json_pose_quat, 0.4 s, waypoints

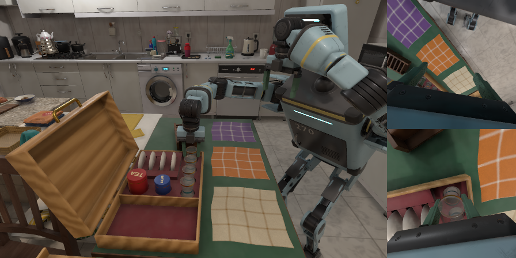R 644 -225 868, 0 0 -100, -80 61 0, 47. L 360 -56 1137, 0 0 -100, 0 100 0, 110. Base. Camera 1048 425 1386, -48 -75 -46, -84 55 -1
{"right": {"position": [0.644, -0.225, 0.868], "rotation": [0.001, -0.444, 0.896, 0.000], "gripper": 0.047}, "left": {"position": [0.360, -0.056, 1.137], "rotation": [0.000, 0.000, -1.000, 0.000], "gripper": 0.110}, "base": [0.000, 0.000, 0.000]}

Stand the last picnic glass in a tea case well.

{"right": {"position": [0.644, -0.225, 0.865], "rotation": [0.000, -0.445, 0.896, 0.001], "gripper": 0.062}, "left": {"position": [0.361, -0.057, 1.137]}}
